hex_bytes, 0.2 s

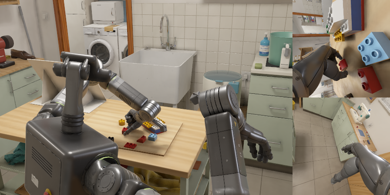R 235 455 688, 0 100 0, 87 0 49, 96, tips 15 -12 123, 21 106 124, 4 106 125, -13 107 122, -28 104 102. L -106 663 1285, -69 71 10, -15 0 -99, 27, tips 15 -18 124, 15 -76 126, 6 -43 74, -10 -40 65, -22 -39 59. Base. Camera 687, -1 36 93, 100 3 0

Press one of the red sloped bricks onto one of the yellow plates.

8008008008008008000008008008008008008008008008008008008008008008007EF8007FC800800800B82800800800800800800800800800800800800800800800800800800
